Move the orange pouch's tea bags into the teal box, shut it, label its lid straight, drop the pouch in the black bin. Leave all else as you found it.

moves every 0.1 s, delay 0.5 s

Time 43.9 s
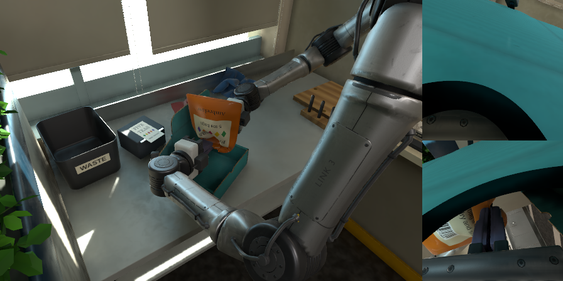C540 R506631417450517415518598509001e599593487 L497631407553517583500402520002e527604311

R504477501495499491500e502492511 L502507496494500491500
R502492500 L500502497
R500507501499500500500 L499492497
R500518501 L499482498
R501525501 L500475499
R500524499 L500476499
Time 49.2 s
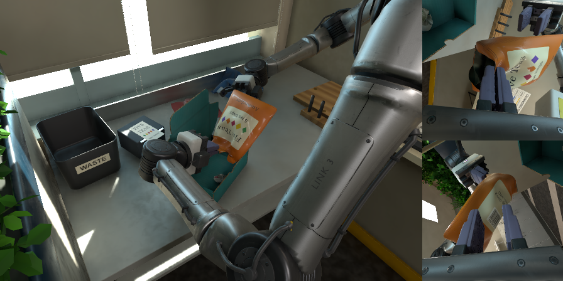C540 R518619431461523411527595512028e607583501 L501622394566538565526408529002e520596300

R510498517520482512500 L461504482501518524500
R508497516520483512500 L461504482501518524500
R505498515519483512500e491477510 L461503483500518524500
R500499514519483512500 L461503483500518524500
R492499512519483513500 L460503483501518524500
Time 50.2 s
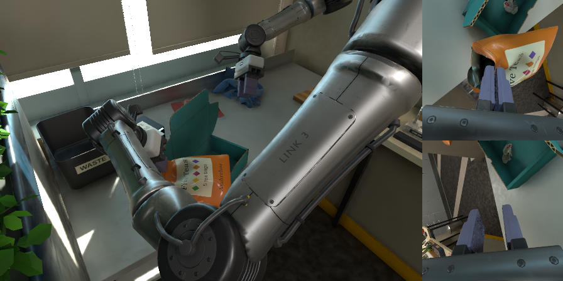C540 R526617448491572431459561568028e600560516 L469621374539588528592465483002e500579295

R469500505520483513500e469485489 L475538530501512517500
R471500505518485512500e473488489 L475539533501512516500
R481500503511490507500 L475539533501512516500
L476539534501512516500
L477539534501511517500
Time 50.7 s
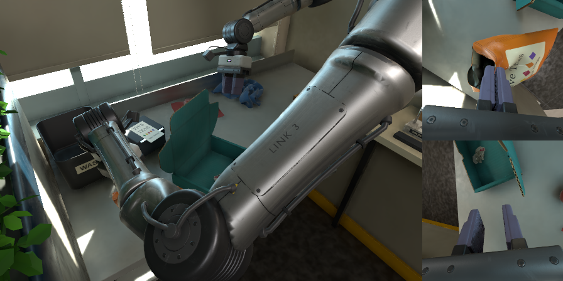C540 R513617451491589456427524564028e587553513 L450630374509597521590501456002e496576298

L478536532501510516500
L486523521501507510500
hold
L500501500500500501500
R500500499 L501501500
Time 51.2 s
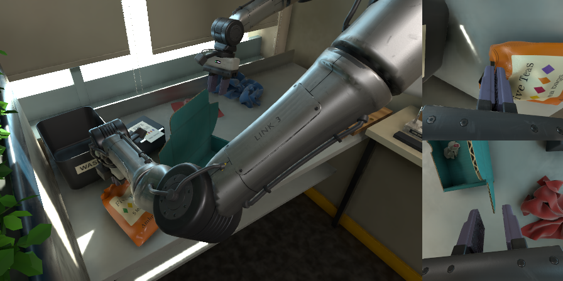C540 R504617453485595473415501552028e576548509 L436650390486596523574525437002e494584318

hold
hold
hold
L500500500500500500527
hold
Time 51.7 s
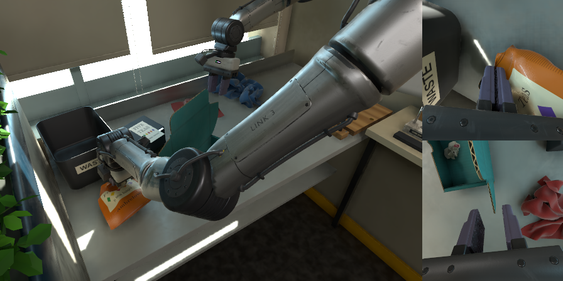C540 R504617453485595473415501552028e576548509 L431658397476594524564534432002e495587329

hold
hold
hold
hold
hold
hold
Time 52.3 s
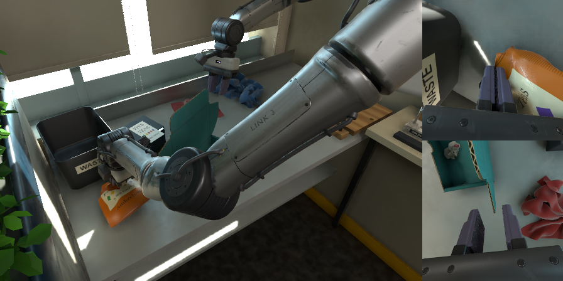C540 R504617453485595473415501552028e576548509 L431658397476594524565534432002e495587330

L503490497
L508471492
L513458485500499497500
L519456481501497493500
L523459480501495489500
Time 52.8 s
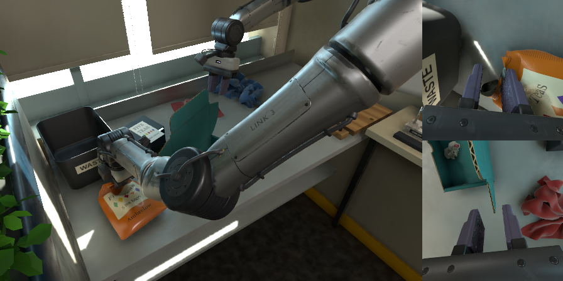C540 R504617453485595473415501552028e576548509 L431658397476594524565534432029e495587330

L526461479501494486500
L527461479501494485500
L527462480500494485500
L529466488500494485500
L532473500501495486500
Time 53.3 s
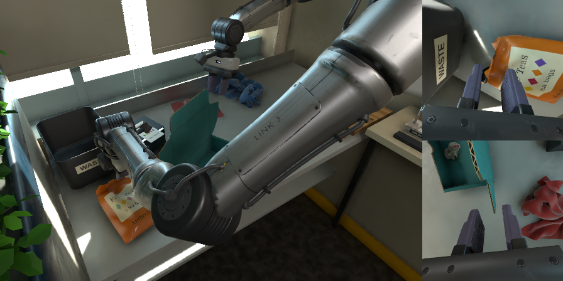C540 R504617453485595473415501552028e576548509 L438641391481595525569531434029e494584317

L536481514501495487500
L539487525500495487500
L532492525500496490500
L516496514
hold
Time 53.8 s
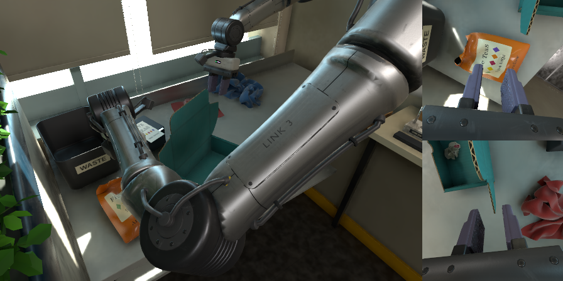C540 R504617453485595473415501552028e576548509 L452622383503597525581513443029e494577302

hold
hold
R498517494 L503517503
R495532487 L506533505
R495536486 L508537506
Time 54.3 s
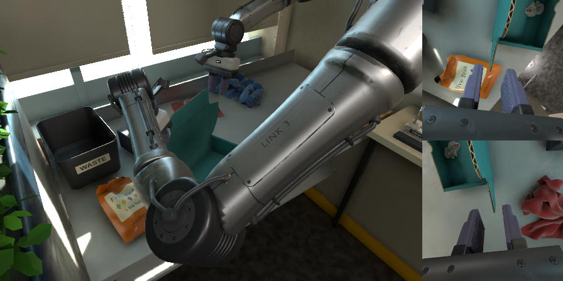C540 R504617453485595473415501552028e576548509 L466617392516595526585500448029e494579306

R495528491 L505528506
R497516497 L502515505
R499506499
R500501500 L500501500
R500500500501500500471 L500500500500500500471
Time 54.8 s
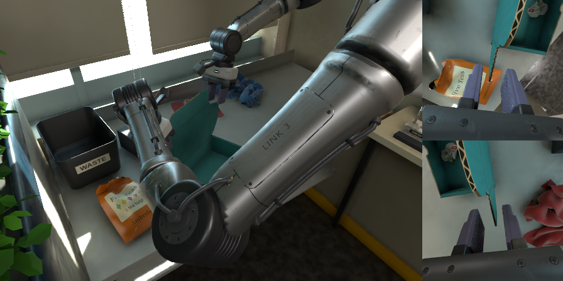C540 R503625450485595473415501552028e574553506 L468626393516595526585500448029e496582307

hold
hold
hold
hold
hold
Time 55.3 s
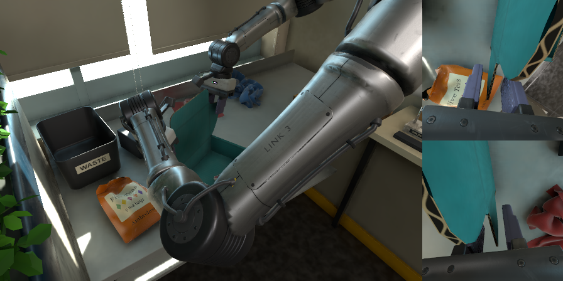C540 R502631448485595473415501552028e572557502 L469631394516595526585500448029e498585309

hold
hold
hold
hold
hold
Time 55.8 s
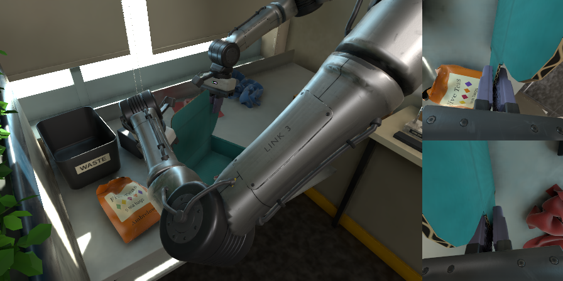C540 R501631448485595474415501552003e572557502 L469631394516595526585500448003e498585309

R502500499499508500500 L501500500500492500500
R503500497499516500500 L503500499500485500500
R504500496500519500500e504501502 L505500498500481500500
R503500496499519500500 L505500498501481500500
R503500496499519500500 L504500499500481500500
R503500496499519500500 L505500500500481500500
R503500496500519500500 L505500500501481500500
R502500495500519500500 L505501500501481500500
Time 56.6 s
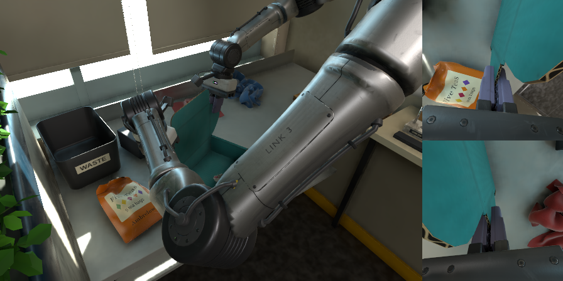C540 R502631448482595476421500561002e573558502 L469631394513595528590500457002e499585308

R502500495499519500500 L504500500500481500500
R501500495499519500500 L505500500500481500500
R501500495500519500500 L505500501501481500500
R501500495500519500500 L505501501501481500500
R501501495499519501500e499508494 L504500502500482500500
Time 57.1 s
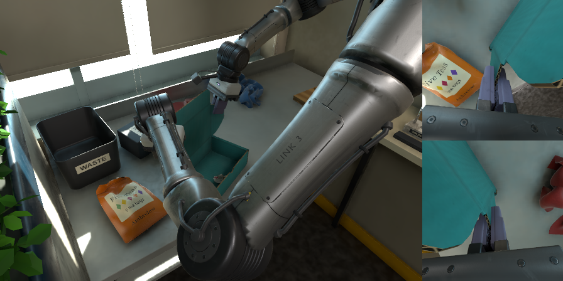C540 R504631446474595483446500584002e575560502 L472631394503595530600500490002e504588305

R500500495499519500500 L504500502500482500500
R500500495500518500500 L504500502500481500500
R500500495500518500500 L505501502500481500500
R500501495500519500500 L505501502500481500500
R499500495499519500500 L504500503500482500500
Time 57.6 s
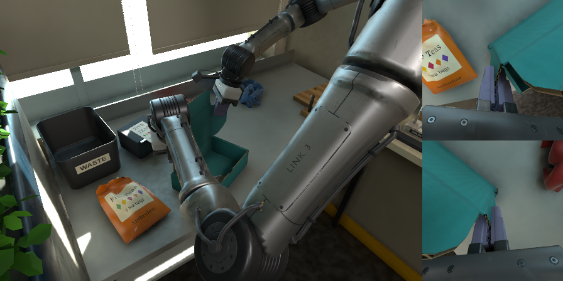C540 R505631443470595493478500598002e577566500 L474631394492595530597500525002e510593305

R498500495500519500500 L503500503500482500500
R498500495500519500500 L503500504500481500500
R498500495500518500500 L503500504500481500500
R499500496500518500500 L503500504500482500500
R498500496500519500500e495506489 L503500504501482500500
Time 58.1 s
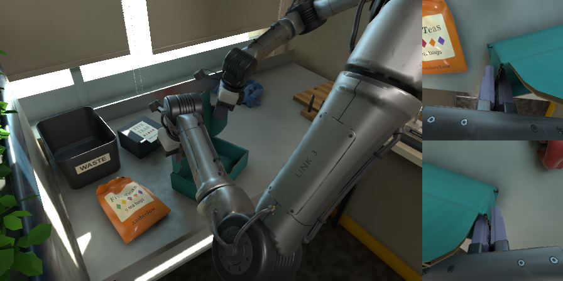C540 R505631441470595504513500599002e576570496 L477631395482595525582500557002e516598308

R497500496500519501500e494505489 L503500504500482500500
R497500496500518500500 L502500504500481500500
R498501496500517501500 L503501503501483501500
R503503495504511507500 L506503499505489506500
R508506493508504513500 L510506495508496512500
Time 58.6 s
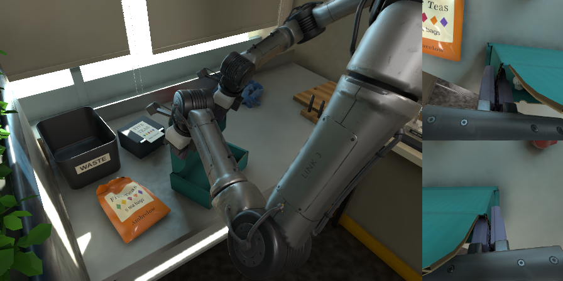C540 R504631439473595514545500589002e574576489 L478631397475595518558500581002e522603315

R513508492509501515500 L513508492509499515500
R513509492509500516500 L513508493510500516500
R511510494509500516500e509510496 L511508494509501515500
R511511494509500515500e508509495 L510509494509501515500
R510511494509499515500e507510493 L510510493509501515500
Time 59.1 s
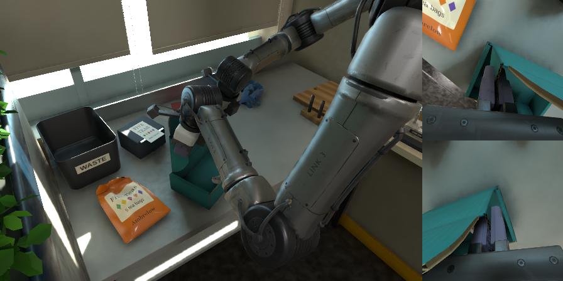C540 R503631437474594524570501572002e572579484 L480631398467594512532499595002e529607320

R511512494510498514500 L509511493508502515500
R510513495510497514500 L508511494507502516500
R509513496511496513500 L507511494507503516500
R509513497512494511500 L506511494504505515500
R508513497513492508500e501504494 L505511494501507515500
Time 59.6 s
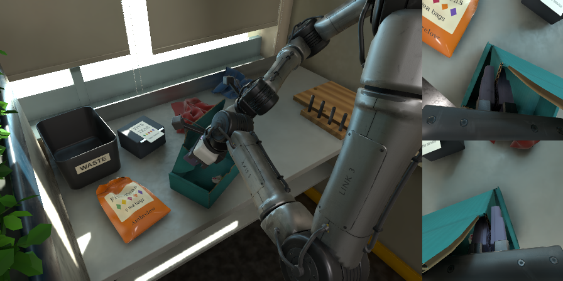C540 R509635433449576539569509572002e577584482 L485635395442576528533491594002e544607307

R508513498514492507500e499503495 L503511494500508516500
R507512499513492506500e499503495 L504510495499508514500
R505508499508495504500 L503507497499505508500
L502503499
R501503499 L500501500499500499500
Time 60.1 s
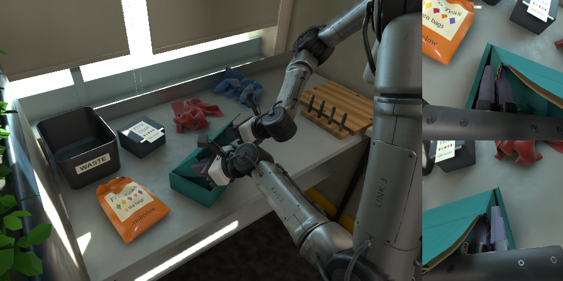C540 R514641431429552549561510579002e580590478 L490641391424551541542490590002e559606299

hold
hold
hold
hold
hold
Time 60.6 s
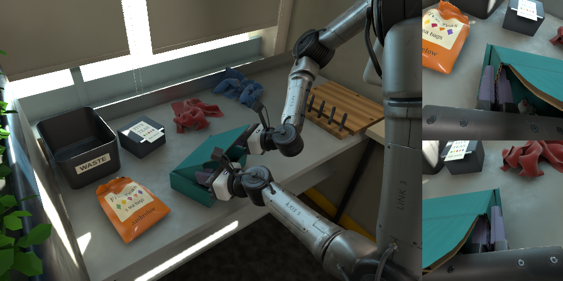C540 R516644431420535549553501585002e580591475 L491645389420534549552499585002e568605299

hold
hold
R500500500500500500500
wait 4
R500501500500500500521
hold
L501500500499500499500
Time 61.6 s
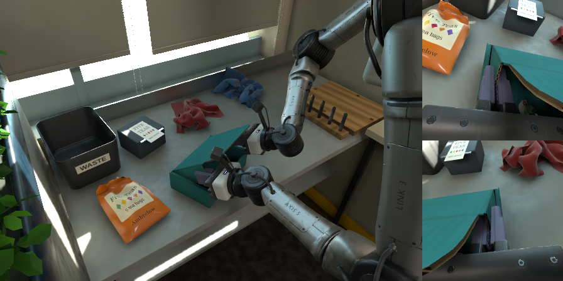C540 R516644431420535549553501585002e580591475 L491645389420535549552500585002e567605299

hold
L499500500
R500499500
R508496497499498499540
R522491492498495498540
R527489498495489495540e511489527
R522490514491481492540e513473548
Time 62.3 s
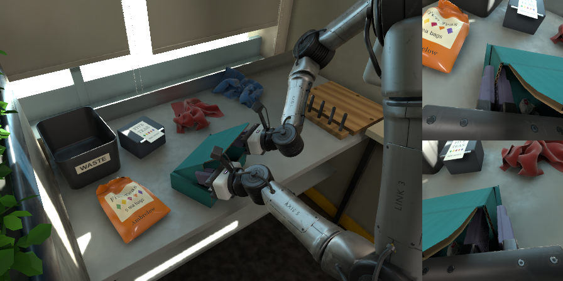C540 R516645431420535549553501585020e580591475 L491645389420536549552500585002e566605298

R514490528489476490540e515458561 L500500501
R513490532488474489535e518449562
R509491526487473489500e524451554
R502492522486473489500e525455543
R494492516486473489500e512455532
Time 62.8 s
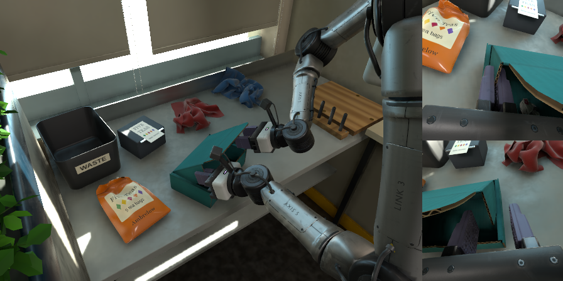C540 R523642429418540541546502589050e583590481 L491645389420536549552500585002e566605299

R484492511487473489500e494456521
R477493507487473490500e481462510
R472493504487473490500
R471493503487472489500
R471493503487473489500
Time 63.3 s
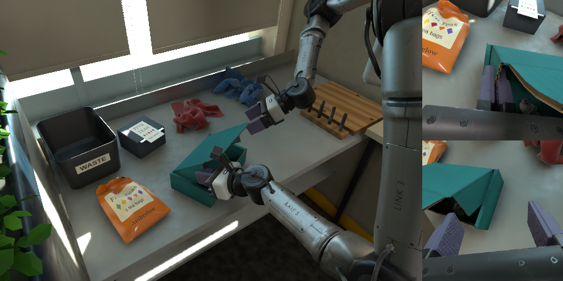C540 R529637442420559492504518598094e593567509 L491645389420536549552500585002e566605298

R472494501487474490500e470500483
R472498496488474490500e466510474
R472503486490478491500
R470508476492483493500
R471514469494487495500
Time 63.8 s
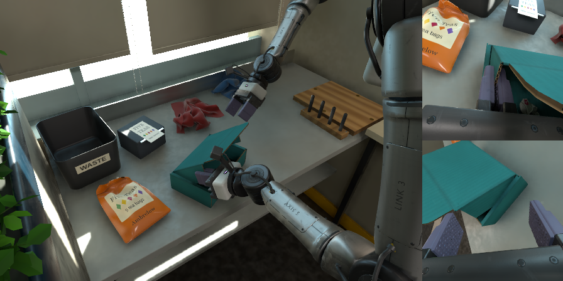C540 R517633445448564444464543583094e584549514 L491645389420536549552500585002e566605299

R471517466495489496500
R474517468495491496500
R481515473496493497500
R487514478498494498500 L500500500500500500521
R495514484499496499500
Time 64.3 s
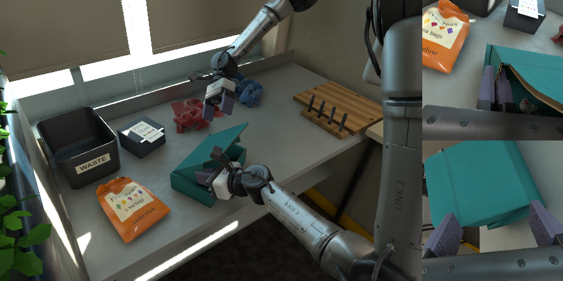C540 R502633441488556418445565552094e566554498 L491645389420536548552500585002e566605299

R504515487 L500500500501500500531
R508513493500500500500 L510495494500500500500
L526489486499501500500
L532486480493505503500
L530487481484510506500
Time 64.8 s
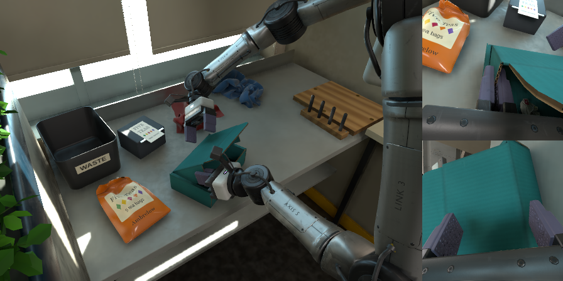C540 R490641426505549413442572537094e552568467 L491645389420536548552500585002e566605299

L525487487477514509500e481481467
L522487492475515509500e474484473
L520487499475515509500e473489482
L519486508475516509500
L516484517476516509500
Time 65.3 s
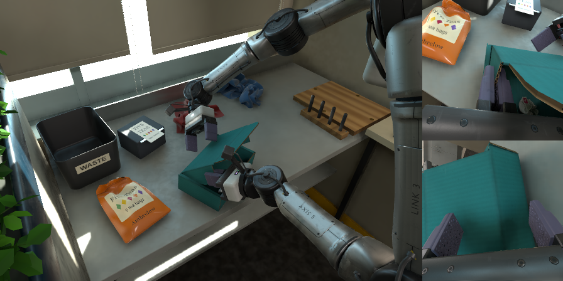C540 R492646422507548413441573536094e552572461 L499641384421537549554504584002e571601292

L514483523476515509500
L514483526476515509500
L514483527476516509500
L513483526476516509500
R500500500 L513482526476516509500
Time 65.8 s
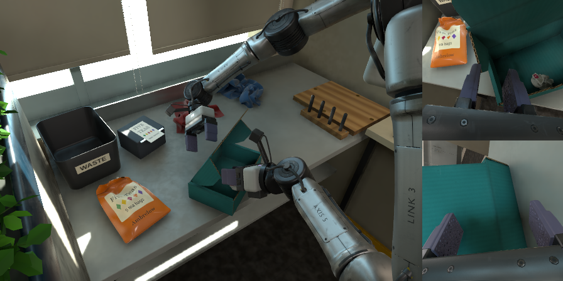C540 R492646422507549413441573536094e552572461 L511634382428548551570546556033e560594280

L512484526476516509500
L510486525476516509500e484515541
L505492522481512507500e486511536
L498499518489507504500
L491508514495503502500
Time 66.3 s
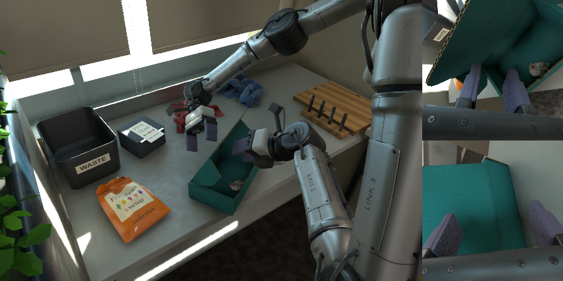C540 R492646422507549413441573536094e552572461 L518625395434558547569572509033e549601291

L487513511498501501467
L488512508500500500500
hold
hold
hold
